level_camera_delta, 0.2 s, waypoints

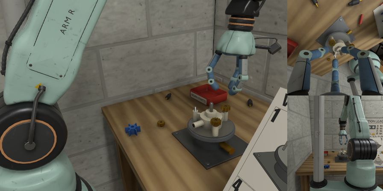R 205 253 556, -17 98 -8, -72 -18 -67, 38, tips 0 -27 147, 23 13 146, -23 14 146. Base. Camera 421, -4 42 91, 100 9 0

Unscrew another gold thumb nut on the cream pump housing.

R501516502505474503499t500500500i500500500m499500500 B500500500
